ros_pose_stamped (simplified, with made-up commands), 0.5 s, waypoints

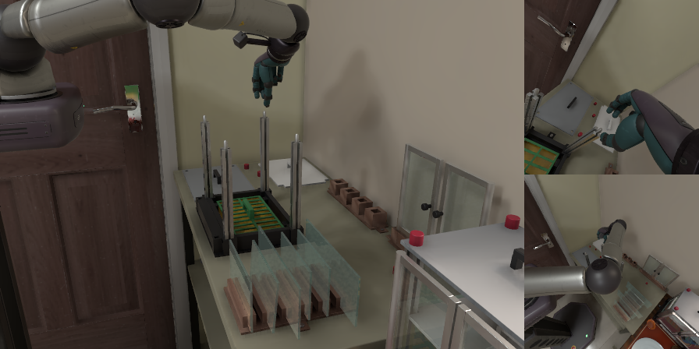R 579 137 290, 1 20 -98, 0 98 20, 39, tips 15 20 125, 24 75 127, 6 73 126, -10 40 67, -21 39 60. Base. Camera 245 -941 506, 27 90 -35, 96 -29 -1
pose: {position: {x: 0.5789, y: 0.1368, z: 0.2900}, orientation: {x: 0.001, y: 0.995, z: 0.099, w: 0.003}}
gripper: {position: 0.0386}
thumb: {thumb_x: 0.0149, thumb_y: 0.0203, thumb_z: 0.1250}
index: {index_x: 0.0235, index_y: 0.0747, index_z: 0.1265}
middle: {middle_x: 0.0058, middle_y: 0.0733, middle_z: 0.1259}
ring: {ring_x: -0.0097, ring_y: 0.0399, ring_z: 0.0669}
little: {little_x: -0.0213, little_y: 0.0387, little_z: 0.0595}
base: {forward: 0.0000, left: 0.0000, turn_left: 0.000}

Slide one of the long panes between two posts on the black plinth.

pose: {position: {x: 0.5789, y: 0.1368, z: 0.2896}, orientation: {x: 0.001, y: 0.995, z: 0.099, w: 0.003}}
gripper: {position: 0.0960}
thumb: {thumb_x: 0.0148, thumb_y: -0.0125, thumb_z: 0.1234}
index: {index_x: 0.0216, index_y: 0.1054, index_z: 0.1242}
middle: {middle_x: 0.0040, middle_y: 0.1061, middle_z: 0.1247}
ring: {ring_x: -0.0122, ring_y: 0.1031, ring_z: 0.1225}
little: {little_x: -0.0290, little_y: 0.1013, little_z: 0.1037}
